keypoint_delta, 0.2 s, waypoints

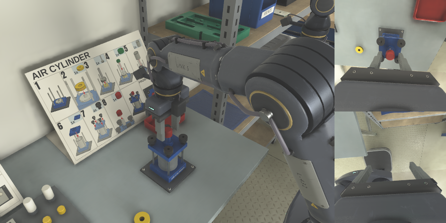R 410 443 738, 0 100 0, 67 0 74, 110. L -3 489 533, 0 100 0, 67 0 74, 46. Base. Camera 650, -1 62 78, 100 1 0

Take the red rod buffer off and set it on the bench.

R500501499499499501499499501 L499501500475500471528500530 B500500500
